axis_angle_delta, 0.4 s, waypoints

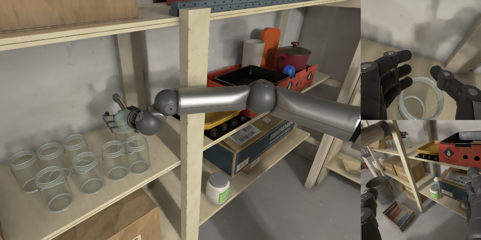R 479 -61 1203, -1 99 -17, 99 -1 -13, 126, tips 0 -75 145, 23 74 147, 0 74 147, -23 74 147. L 306 1014 1146, 66 68 -32, 75 -62 22, 27, tips 0 23 145, 23 -22 146, 0 -22 147, -23 -19 146. Camera -401 718 1568, 85 7 -52, 8 -100 -1

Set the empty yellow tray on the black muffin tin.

right position: 0.2 0.0 0.0; rotation: -0.34 0.94 0.11 0.2
left position: -0.2 0.2 -0.2; rotation: -0.58 0.37 -0.73 0.8; gripper: 2.8; thumb: 0.0 0.0 0.0; index: 0.0 0.0 0.1; middle: 0.0 0.0 0.0; ring: 0.0 -0.3 0.1
